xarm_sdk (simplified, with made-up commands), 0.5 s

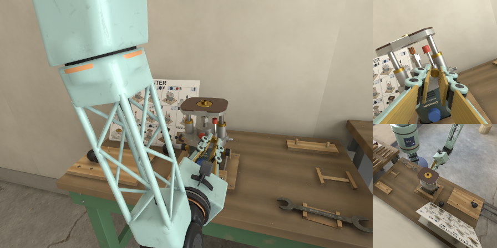R 712 36 927, 58 -81 0, -70 -50 -50, 17. Base. Camera 308 414 1276, 73 -52 -45, -60 -80 -6
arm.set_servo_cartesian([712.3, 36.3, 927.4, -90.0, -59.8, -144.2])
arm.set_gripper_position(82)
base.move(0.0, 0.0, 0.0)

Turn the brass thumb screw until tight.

arm.set_servo_cartesian([712.4, 36.4, 927.5, -90.2, -13.1, -144.1])
arm.set_gripper_position(51)
